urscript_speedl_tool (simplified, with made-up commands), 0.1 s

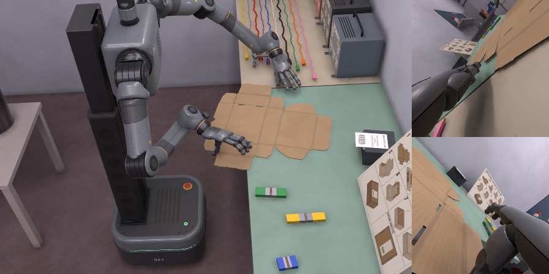R 1 1356 1299, 34 85 -40, 79 -49 -37, 96, tips 17 -37 106, 32 130 106, 6 131 107, -20 130 104. L 263 1398 1757, 30 92 -25, -21 32 93, 28, tips 59 -103 74, 33 -143 96, 6 -153 101, -22 -144 97. Base. Camera 2181, -5 69 72, 100 7 0

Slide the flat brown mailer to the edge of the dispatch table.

right: speedl(in_tool([0.014, 0.087, 0.044, 0.00, 0.00, 0.00]), a=5)
right: rq_move(0)
right: set_thumb([0.000, 0.000, 0.000])
right: set_index([0.000, 0.000, 0.000])
right: set_middle([0.000, 0.000, 0.000])
right: set_ring([0.000, 0.000, 0.000])
left: speedl(in_tool([0.000, 0.000, 0.000, 0.00, 0.00, 0.00]), a=5)
left: rq_move(180)
left: set_thumb([0.000, 0.000, 0.000])
left: set_index([0.000, 0.000, 0.000])
left: set_middle([0.000, 0.000, 0.000])
left: set_ring([0.000, 0.000, 0.000])
set_base([0.000, 0.000, 0.00])
